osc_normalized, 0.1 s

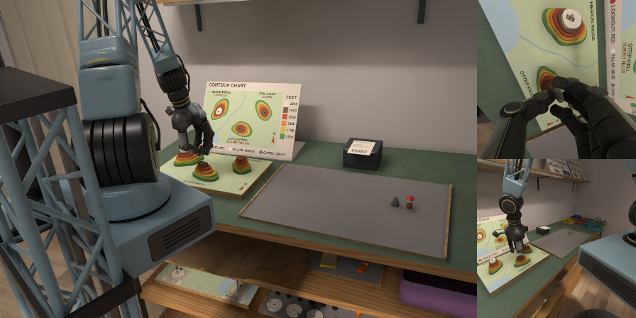R 514 388 131, 26 1 -97, 96 3 26, 10, tips 0 -13 175, 30 1 174, 0 20 179, -30 -2 175. Base. Camera -219 -661 661, 59 69 -42, 73 -68 -9

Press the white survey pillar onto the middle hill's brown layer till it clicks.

[-0.006, 0.001, -0.011, 0.001, 0.014, 0.000, 1.00, 0.000, 0.000, 0.000, 0.000, 0.000, 0.000, 0.000, 0.000, 0.000, 0.000, 0.000, 0.000, 0.000, 0.000, 0.000]
